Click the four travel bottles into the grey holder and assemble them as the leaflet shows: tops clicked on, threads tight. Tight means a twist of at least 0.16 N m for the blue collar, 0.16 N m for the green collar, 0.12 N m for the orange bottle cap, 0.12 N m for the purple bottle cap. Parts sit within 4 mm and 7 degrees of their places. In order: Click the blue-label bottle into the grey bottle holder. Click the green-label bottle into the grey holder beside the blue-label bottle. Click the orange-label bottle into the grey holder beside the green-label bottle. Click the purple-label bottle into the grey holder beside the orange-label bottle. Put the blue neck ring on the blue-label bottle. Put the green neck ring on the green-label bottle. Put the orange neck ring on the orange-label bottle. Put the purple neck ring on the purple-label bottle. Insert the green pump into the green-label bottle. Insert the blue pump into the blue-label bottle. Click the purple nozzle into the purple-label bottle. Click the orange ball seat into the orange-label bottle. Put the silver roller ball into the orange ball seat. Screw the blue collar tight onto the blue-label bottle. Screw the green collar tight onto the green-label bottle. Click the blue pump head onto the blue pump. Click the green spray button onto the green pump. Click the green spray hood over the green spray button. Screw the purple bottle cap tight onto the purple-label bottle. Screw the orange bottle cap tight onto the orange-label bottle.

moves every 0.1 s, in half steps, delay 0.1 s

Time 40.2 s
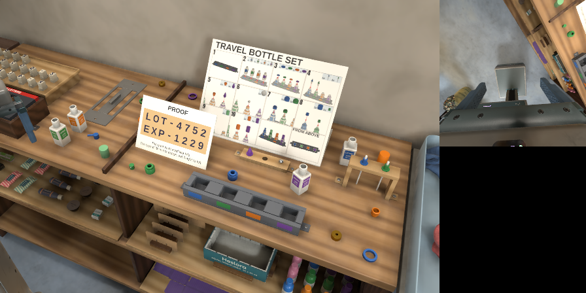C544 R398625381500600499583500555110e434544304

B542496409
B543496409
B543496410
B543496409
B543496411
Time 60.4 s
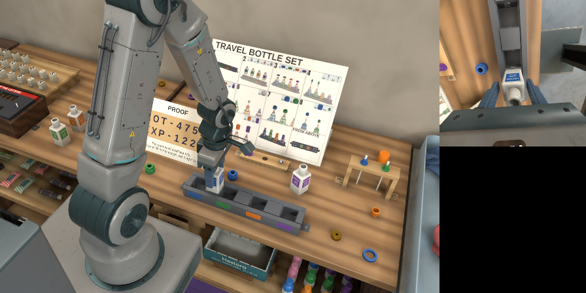C544 R495690421498600501459500409054e472552391

hold
hold
hold
R500500500500500500478
hold
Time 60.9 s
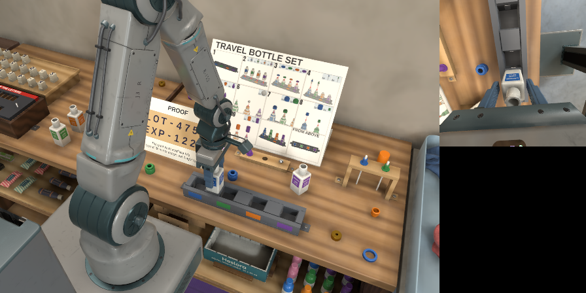C544 R495690421500600500459500409054e470552392

hold
hold
R500492500
R500478500500500500494
R496468502
R488468503
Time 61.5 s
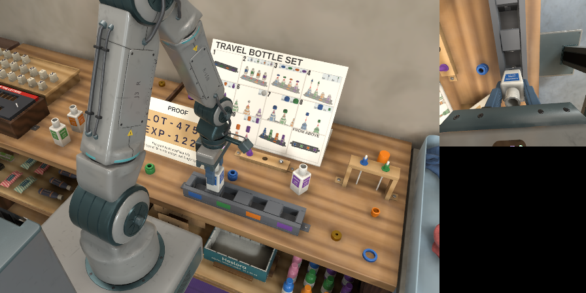C544 R496688421500600500459500409037e469551390

R475482508
R461502513
R456518516
R458522516500498500500
R471516512
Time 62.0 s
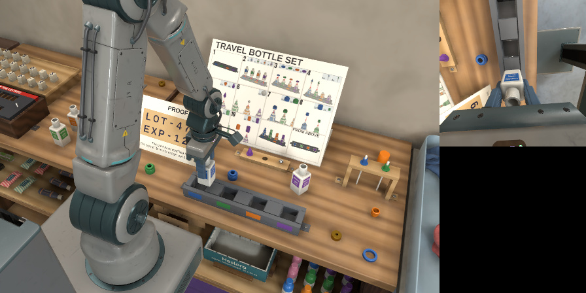C544 R489686423500600500459500409037e464550389

R486508505
hold
hold
hold
R502514500
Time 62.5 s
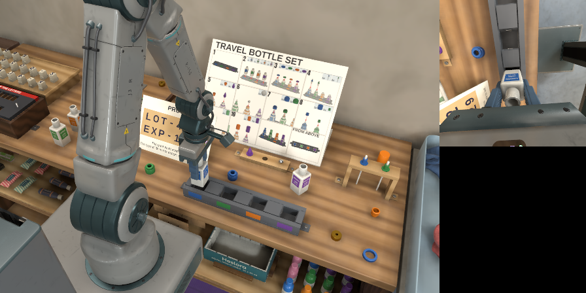C544 R485688424500600500460500408037e463550391

R502530502
R502538502
R502536500
R500532500
R500532500
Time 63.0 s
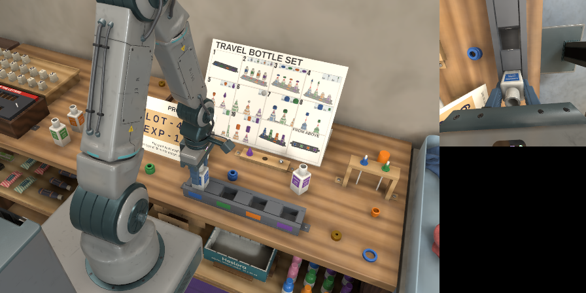C544 R485695424500600500460500408037e468555399

R500530500
R502528500
R502530500
hold
hold
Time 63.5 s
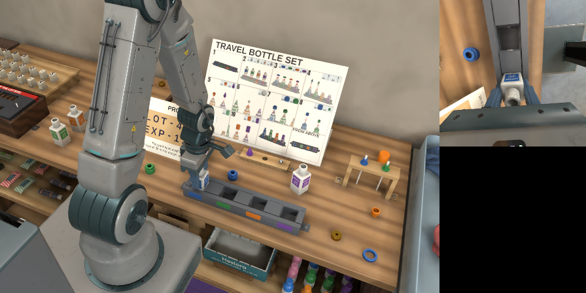C544 R485697425500600500460500408038e469556401

hold
R500510500
R500496500
R500494500
hold
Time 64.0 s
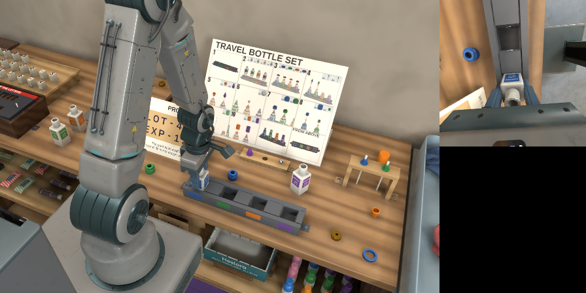C544 R485698425500600500460500408037e469556400

hold
R502494500500500500517
hold
R500494500
hold
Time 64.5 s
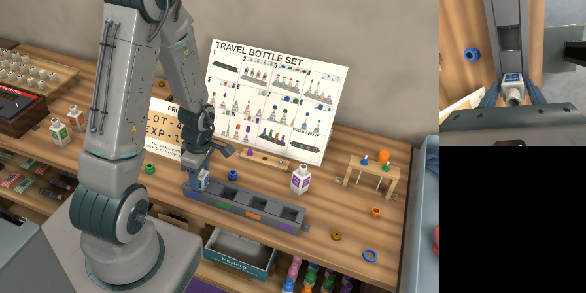C544 R485697425500600500460500408054e468555400

R500496500
R500478498
R498456500
R492440503
R479442510
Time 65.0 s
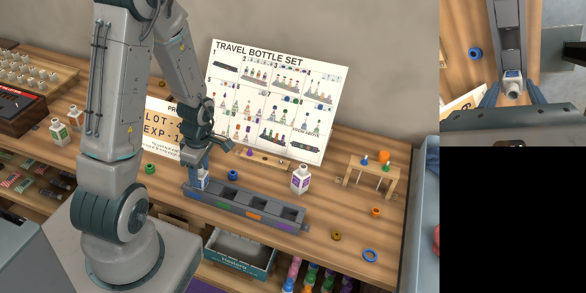C544 R485691425500600500460500408054e466553396

R452458524
R420476537
R397490549500502502500
R385498554
R381500558500504500500
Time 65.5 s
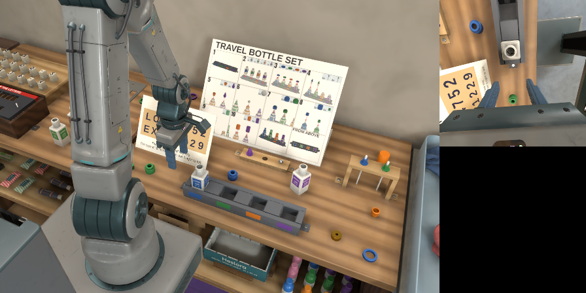C544 R468683433500600500459500409054e455549389

R379500558500504500500
R379498558
R381500556500504502500
R381500558500504502500
R381500558500504502500
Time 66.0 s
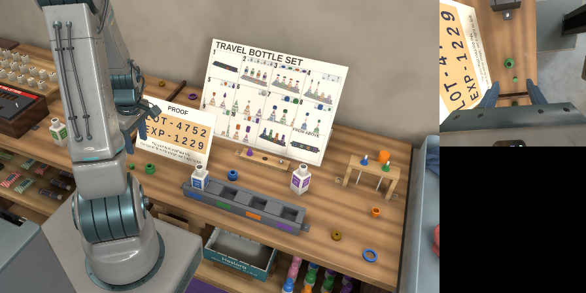C544 R438683447500600500456500410054e442551396

R381498556502504500500
R381498556502504500500
R379500556500504500500e447530536
R381500558500504502500
R381500558
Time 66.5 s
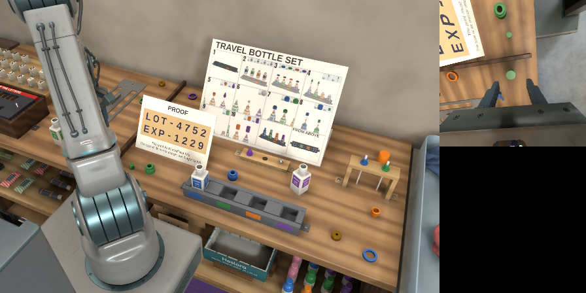C544 R408683461501600500453500412054e428558404

R381498558502504502500
R381498556
R387498554500502500500
R408500544
R435500532
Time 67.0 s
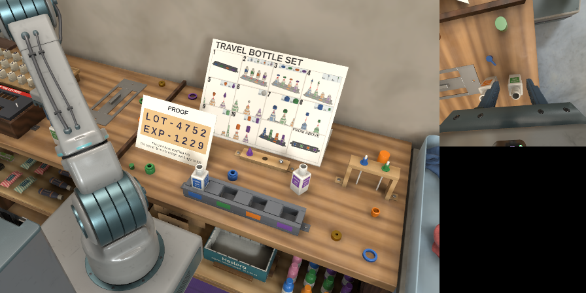C544 R376683475501600499451500413054e410571413

R468500517
R490498505
hold
hold
hold
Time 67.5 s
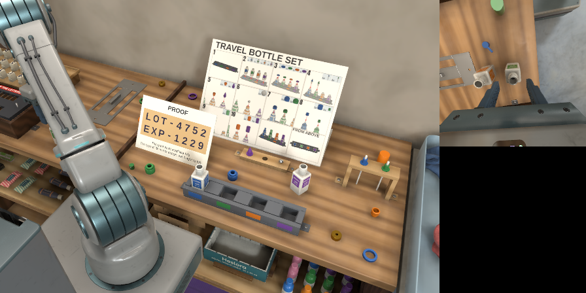C544 R372683477500600500451500413054e408574414

R502524498
R505548494
R505566494500498500500
R502566498
R500556500
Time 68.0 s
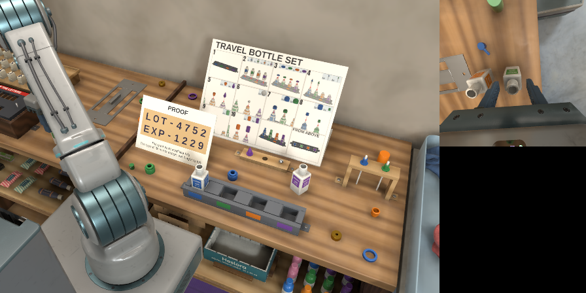C544 R373692477500600500452500412054e407577417

R500542500
R500522500
hold
R500500500
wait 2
R500500500500500500478
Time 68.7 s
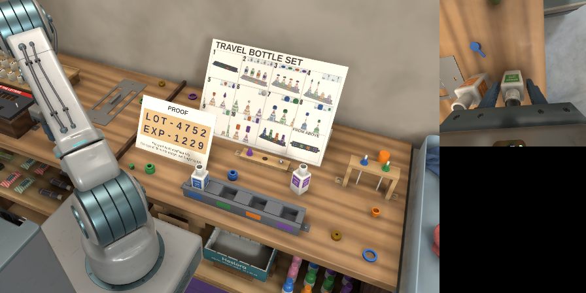C544 R373700477500600500452500412054e405581420

hold
hold
hold
R504488498
R508466495500500500494
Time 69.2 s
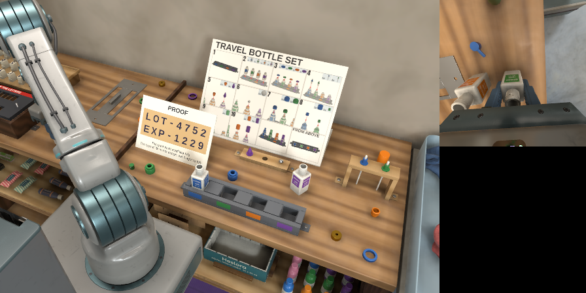C544 R373699477500600500452500412037e405581419

R529446486
R559438471
R590444458
R609454451
R615462448500498500500e574438458
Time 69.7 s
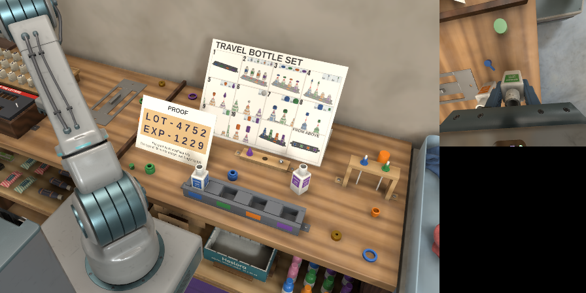C544 R386687470500600500452500412037e413570413

R617466446
R617466444498496498500
R617468444
R617468444
R617468444500498500500
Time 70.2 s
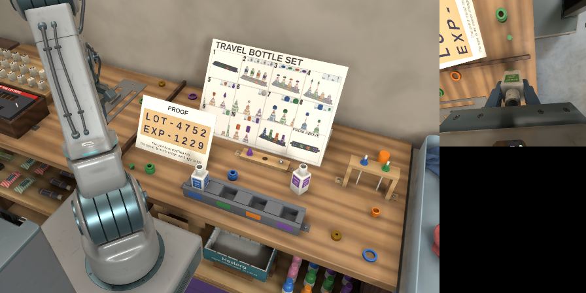C544 R415679457500600500454500411037e430556401

R617466444500496500500
R617466446
R617466446498496498500
R617468444
R617468444500496498500
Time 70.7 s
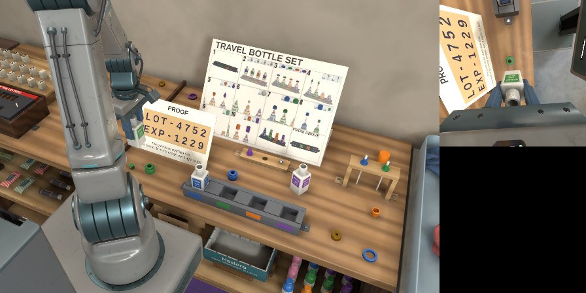C544 R445670443500600500457500410037e444547385

R617468444
R619472444498496500500
R619478444
R621488446498498498500
R621500444500498498500
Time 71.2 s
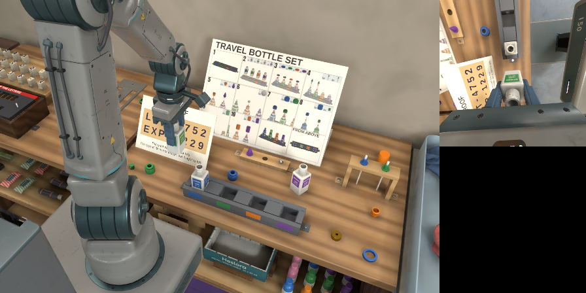C544 R474663430499600500459500409037e452544370

R617518446500498498500
R613542450
R596568458498498498500
R573594468
R546600480
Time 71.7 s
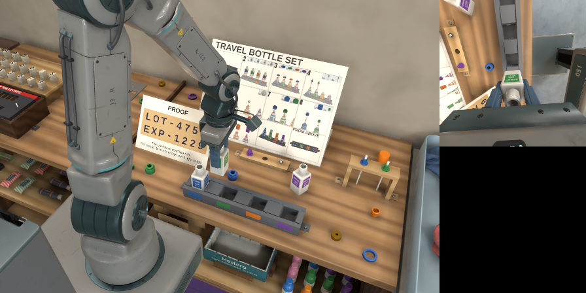C544 R501673418500600500460500408037e458545377

R525586490
R510556495
R502526498
hold
hold
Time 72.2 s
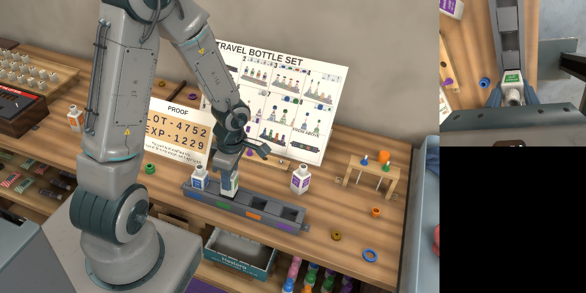C544 R505688415500600500461500408037e469552393

hold
R498514502
R496528504502500502500
R498536504
R500534502
R500534500
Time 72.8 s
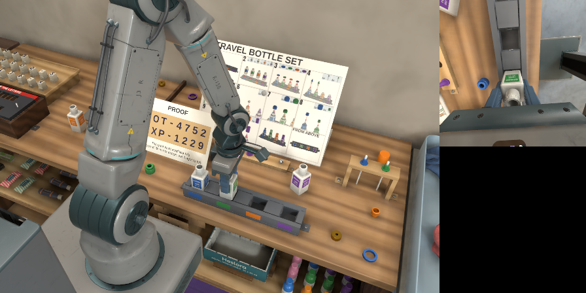C544 R505693416499600500461500408037e474555397

R500534500
R500530500
R500526500
R500528500
hold
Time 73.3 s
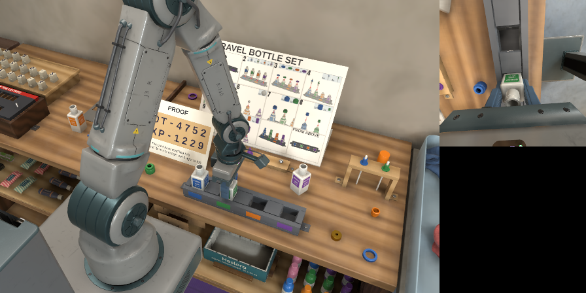C544 R505697416499600500460500408037e477557399

hold
hold
R500510500
R500496500
R500492500
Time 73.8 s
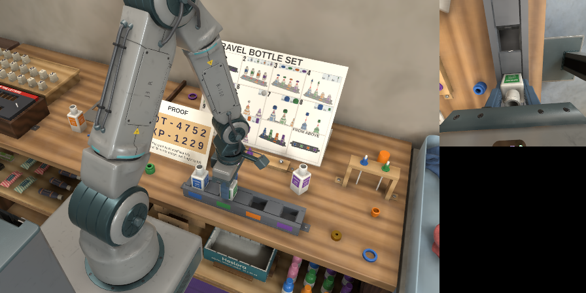C544 R505698416499600500460500408037e477557399

hold
hold
R500492500500500500517
hold
hold
hold
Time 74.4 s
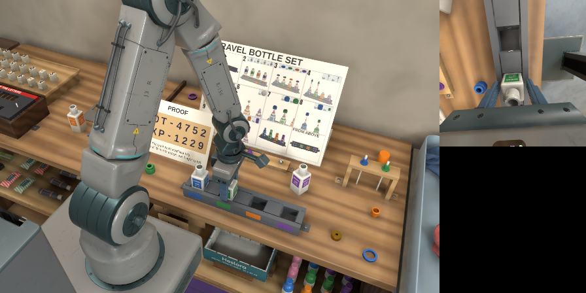C544 R505697416499600500460500408054e476557399

R500498500
R498476500
R498452502
R490438503
R475442510
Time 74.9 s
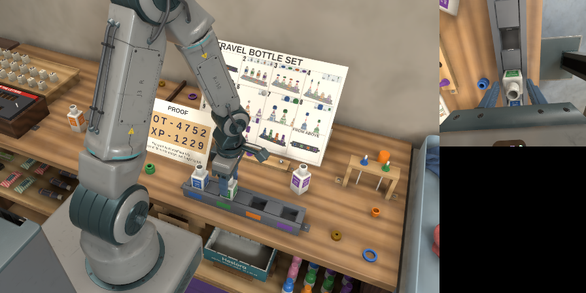C544 R505690416499600501460500408054e472554396

R442460525
R410478540
R387492552
R379498558
R376500562
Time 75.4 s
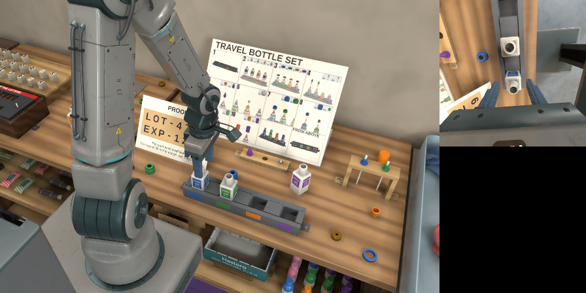C544 R486683425500600500460500408054e458549389

R376500563500498502500
R376500567
R378500568
R379500570
R381498572
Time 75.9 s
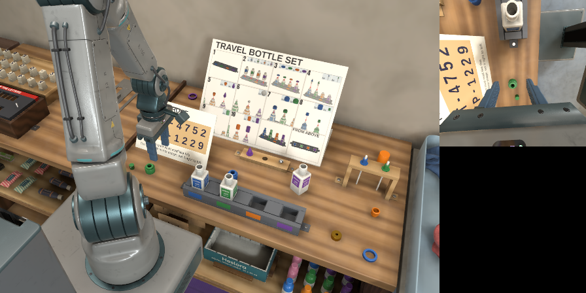C544 R455683440500600500461500408054e445550393

R383498574502498500500
R383500574
R385500576500498500500
R387498580
R388498583500498502500
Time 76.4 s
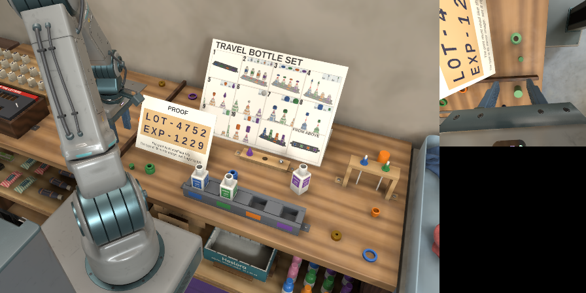C544 R423683461501600500462500407054e427558403

R388498583
R390500583
R392500585
R394500587502498500500
R400498586
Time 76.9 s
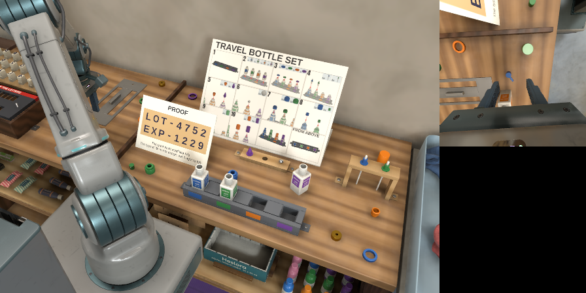C544 R395683482500600500463500407054e413571414

R420498571
R441498553
R469498529
R489500511
hold
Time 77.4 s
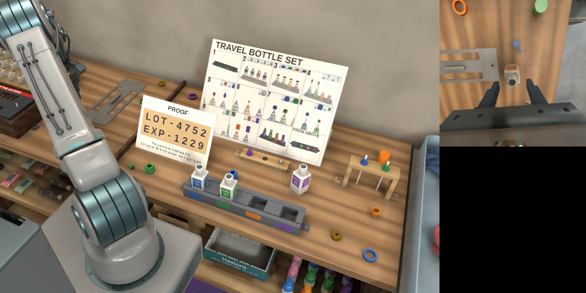C544 R382683493500600500464500407054e406581420

hold
hold
R502522500
R502546500500498500500
R502568500
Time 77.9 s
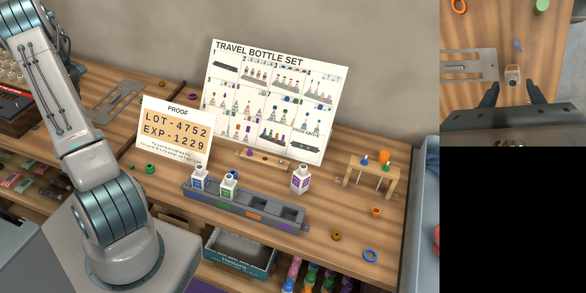C544 R382685493500600500464500407054e406581420

R500568502
R500558500
R500542500
R500522500
hold
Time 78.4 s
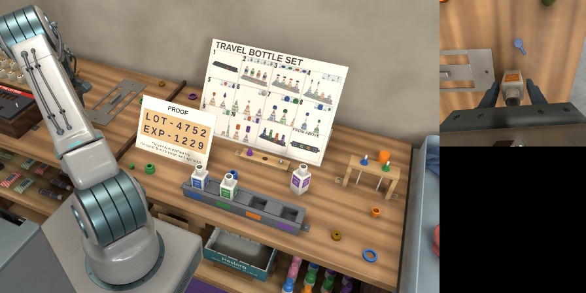C544 R382699493500600500465500406054e404588425

hold
R502500500500500500478
hold
hold
hold
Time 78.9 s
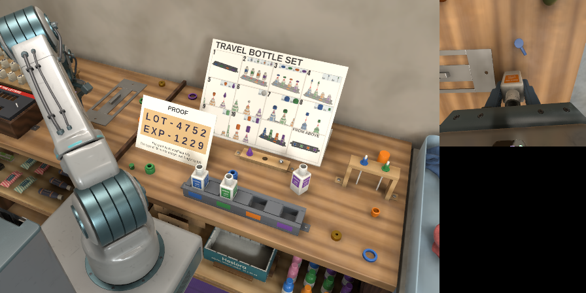C544 R382700494500600500465500406037e404589425

R500496498
R504476496500500500494
R515454491
R544440474
R574440454
R600448438
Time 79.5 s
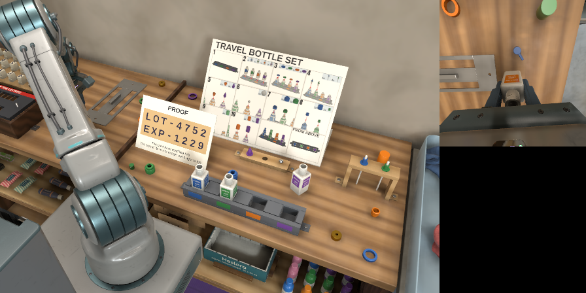C544 R388691490500600500465500406037e406583422

R610460431
R615468428498502500500
R615470428
R617470428
R617470430
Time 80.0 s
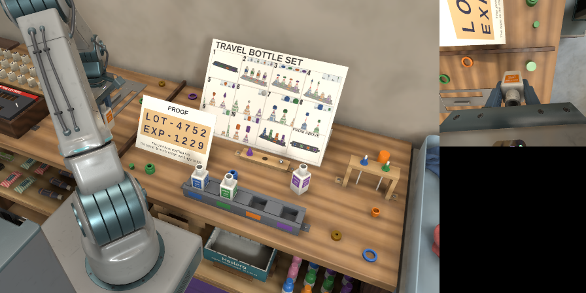C544 R415681473499600500464500407037e421564410

R615470430500502498500
R615470430
R615470428
R617470428498502500500
R617470428
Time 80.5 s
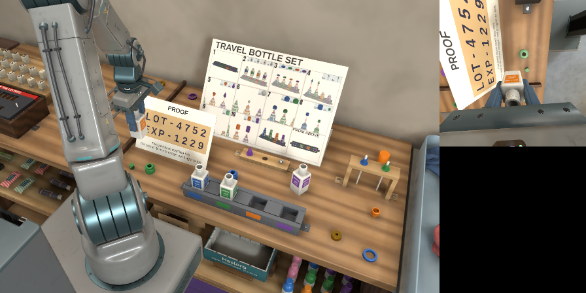C544 R444674456500600501463501407037e437552396

R617468430
R615468430500502498500
R617470430
R617470428
R617472430
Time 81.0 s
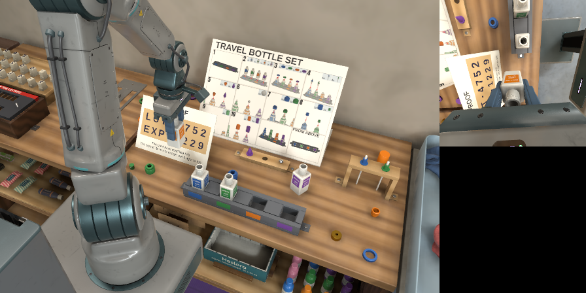C544 R473666438500600501462501408037e449546381

R617476428498502498500
R617482428
R619494428
R619508430
R614530434
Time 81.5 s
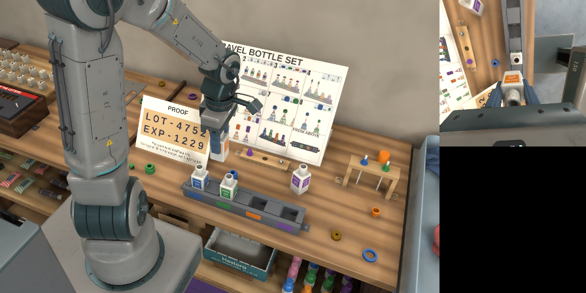C544 R502662420500600501461500408037e456544372

R604554437
R585584449
R563604463
R536598479
R515576491
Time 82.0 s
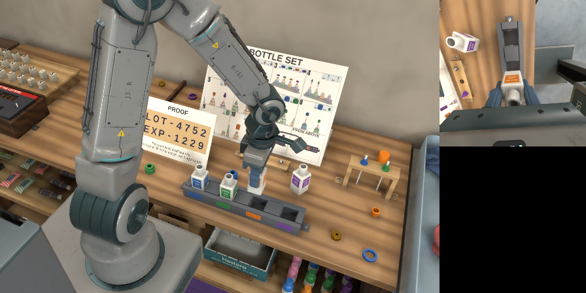C544 R524682407500600500461500408037e473553393

R502540498
R500514500
R500500500500502500500
hold
hold
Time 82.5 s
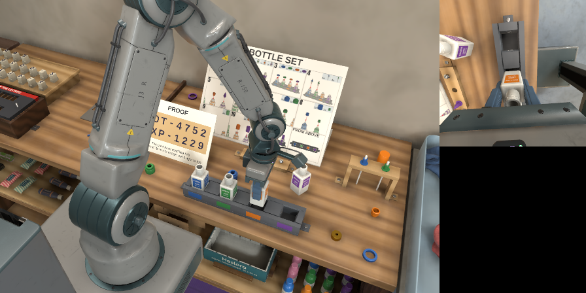C544 R524688407500600500460500408037e476555396

hold
R500518502
R500534502500502502500
R502542502
R502536502
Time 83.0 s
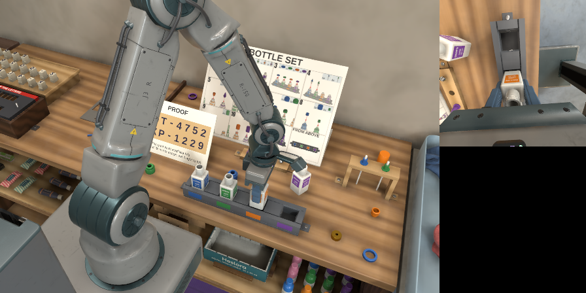C544 R524692407499600500459500409037e479557398

R500532500
R500532500
R500528500
R500528500
hold
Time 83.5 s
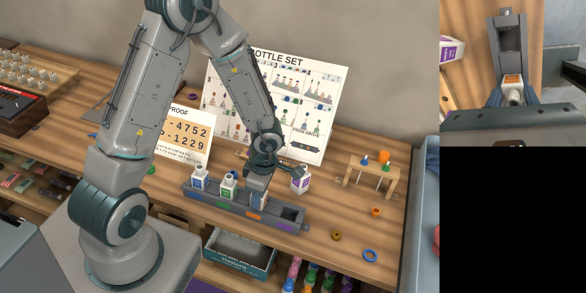C544 R524697407499600500459500409037e484561401

R500528502
hold
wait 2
R500510502
R500496502
R500494500
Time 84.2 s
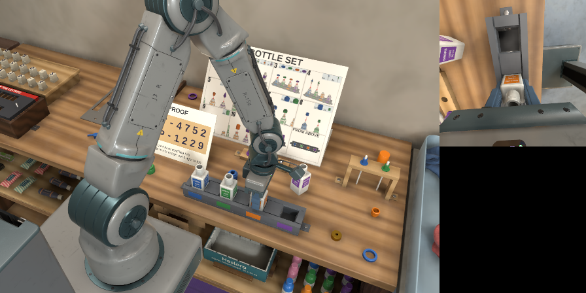C544 R524698407499600500459500409037e484561401

R500492500
hold
hold
R500492500500500502517
hold
hold
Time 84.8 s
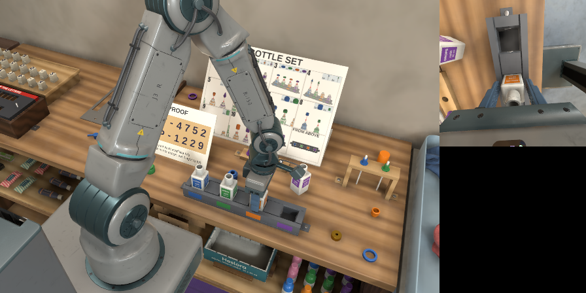C544 R524697407499600500459500409054e484560400

hold
R500490500
R500470500
R502442502
R508420505
